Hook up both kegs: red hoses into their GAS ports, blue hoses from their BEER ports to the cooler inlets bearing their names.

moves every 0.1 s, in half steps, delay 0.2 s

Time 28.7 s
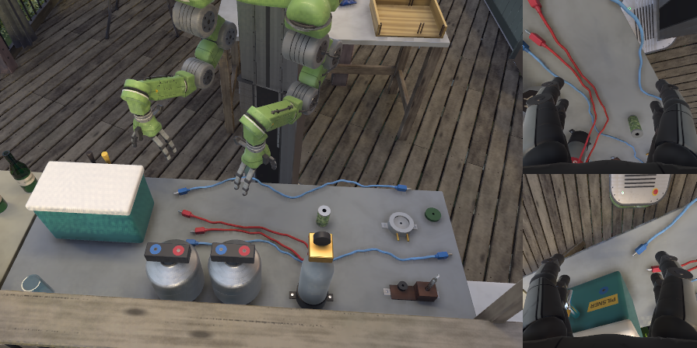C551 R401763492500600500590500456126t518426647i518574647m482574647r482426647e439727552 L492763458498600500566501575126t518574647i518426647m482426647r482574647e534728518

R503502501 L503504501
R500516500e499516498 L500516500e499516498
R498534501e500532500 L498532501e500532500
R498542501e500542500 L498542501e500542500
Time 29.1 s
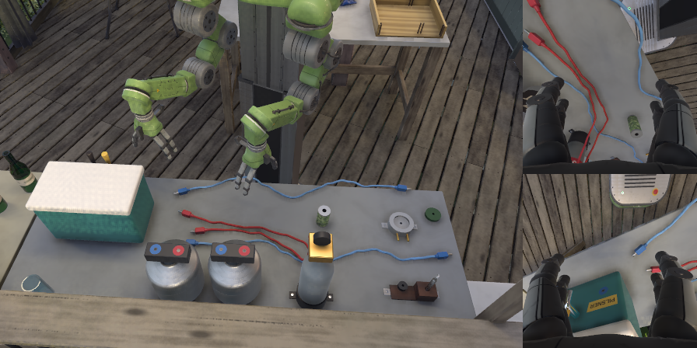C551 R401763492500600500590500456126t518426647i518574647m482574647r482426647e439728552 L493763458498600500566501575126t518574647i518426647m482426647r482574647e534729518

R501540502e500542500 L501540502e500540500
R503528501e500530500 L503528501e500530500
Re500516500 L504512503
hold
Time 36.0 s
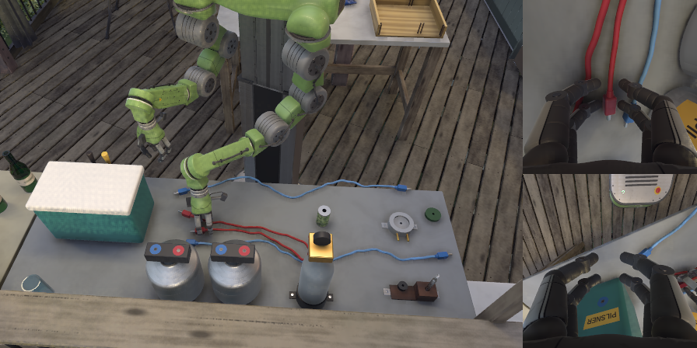C551 R401772493500600500590500456030t518477647i518522647m482522647r482478647e439738553 L447804433505594467513467407020t518518645i518482645m482483645r482518645e507746497

Lt500510505i500486506m500495503r500501502
Lt500498501i500504500m500510498r500488497
Lt500486494i500520490m500526488r500471487
L504506503t500474485i500535476m500539476r500458474
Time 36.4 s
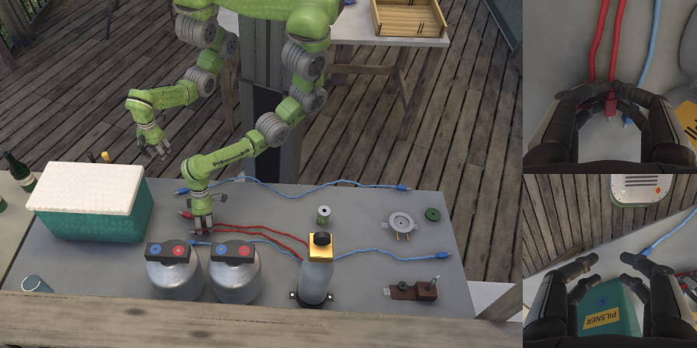C551 R401772492500600500590500456030t518477647i518522647m482522647r482478647e439738552 L447805432504594466513466407000t518510643i518494642m482486644r482518645e507747498

Lt500477487i500531480m500535480r500461478
Lt500475485i500534477m500538477r500458475
Lt500474485i500535476m500538476r500458475
Lr500458474
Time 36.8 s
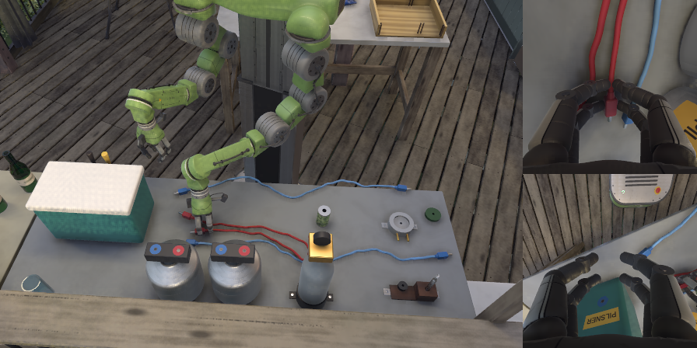C551 R401772492500600500590500456030t518477647i518522647m482522647r482478647e439738553 L447805432504594466513466407001t518510644i518493643m482487644r482517645e507747498

Lt500474484i500535475m500539475
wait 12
L504500503
L505492504500502496500
L507470505497506490500
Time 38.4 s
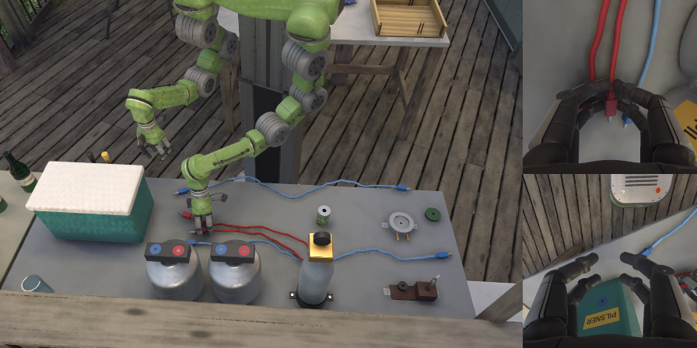C551 R401772492500600500590500456030t518477647i518522647m482522647r482478647e439738553 L447805432504594466513466407001t518510644i518493644m482487644r482517645e507747498

L507444505493508483500
L512418501490514472500
L518400495487520462500
L523390484483524455500
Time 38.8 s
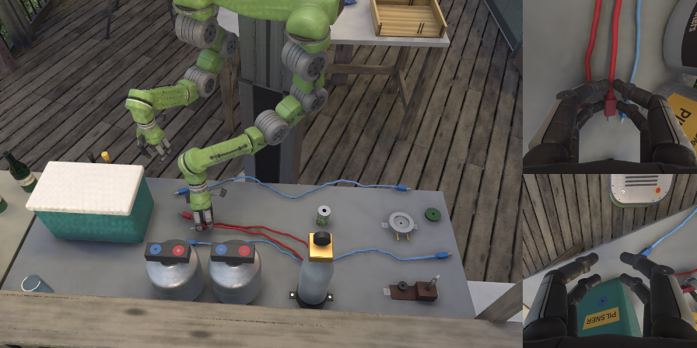C551 R401772492500600500590500456030t518477647i518522647m482522647r482478647e440737553 L449797432511592463505462408001t518510644i518493644m482486645r482516645e507745498

L529388474480524449500
L536390465480526445500
L540394459480526445500
L544400450480526445500
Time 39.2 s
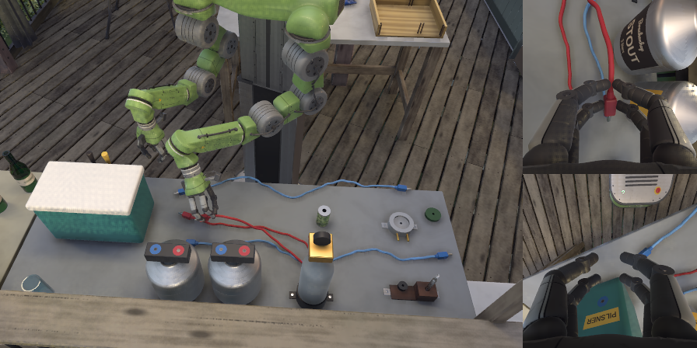C551 R401772492500600500590500456030t518477647i518522647m482522647r482478647e440737553 L454774428532579448475454415001t518510644i518493644m482486645r482516645e502734498

L546402445479528446500e504496498
Re499498498 L550408440479528446500e513514500
L553416437480526445500
L555420429479526446500
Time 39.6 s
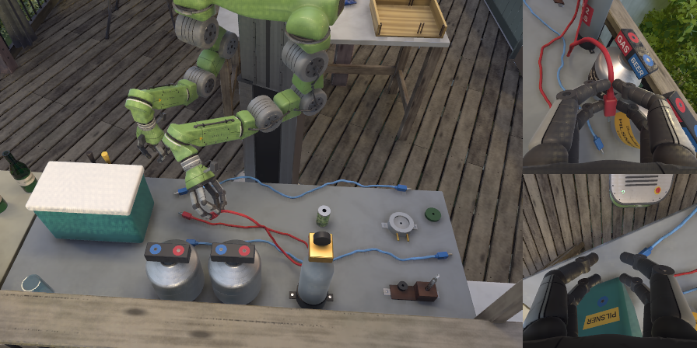C551 R401772492500600500590500456030t518477647i518522647m482522647r482478647e440738553 L464752416546555430441459430001t518510645i518493644m482486645r482516645e501728498

L558432425479528446500
L558450420480528448500
L553468420481526451500
L546488431483522459500
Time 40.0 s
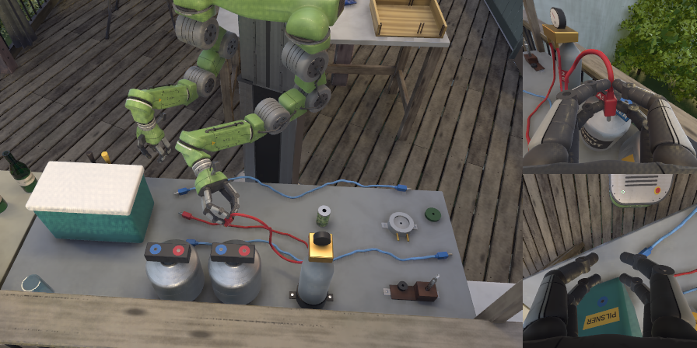C551 R401772492500600500590500456030t518477647i518522647m482522647r482478647e440737553 L475736400546525415417480449001t518510645i518493644m482486645r482516645e507731498

L533502447486516469500
L521506467491510482500
L510506484495506491500
L504504495
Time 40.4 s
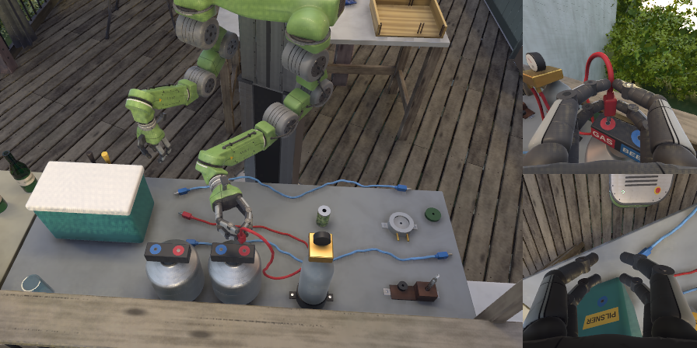C551 R401772492500600500590500456030t518477647i518522647m482522647r482478647e440737553 L483733386538504408408499462001t518511645i518493644m482486645r482516645e514736498

hold
hold
hold
hold
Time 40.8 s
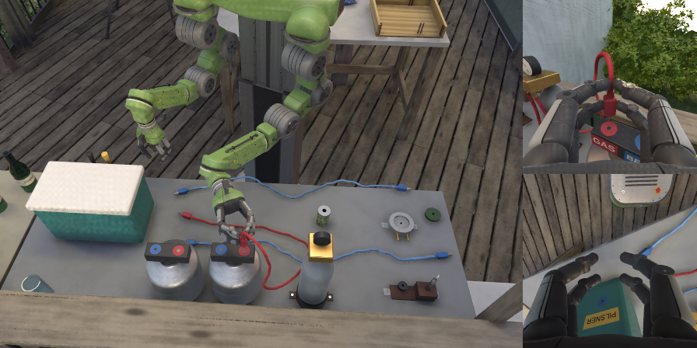C551 R401772492500600500590500456030t518477647i518522647m482522647r482478647e440737553 L484733384537502407407501463001t518511645i518494644m482486645r482516645e515737498

L502500504
L502504504497500499500
L502506504496500500500
L502508504
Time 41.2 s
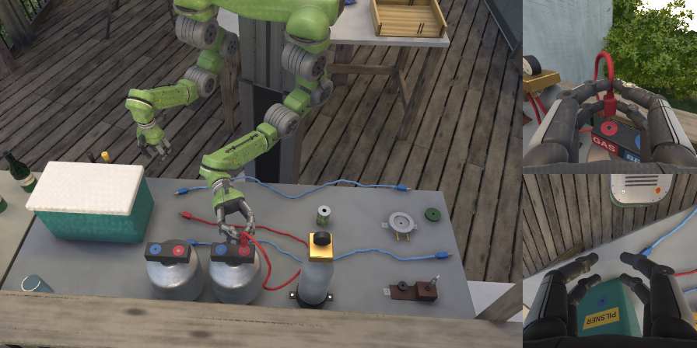C551 R401772492500600500590500456030t518477647i518522647m482522647r482478647e440737553 L484734384537502407407501463001t518511645i518494643m482486645r482516645e515737498

L502510504496500502500
L502512504496500502500
L501510502
L501510502
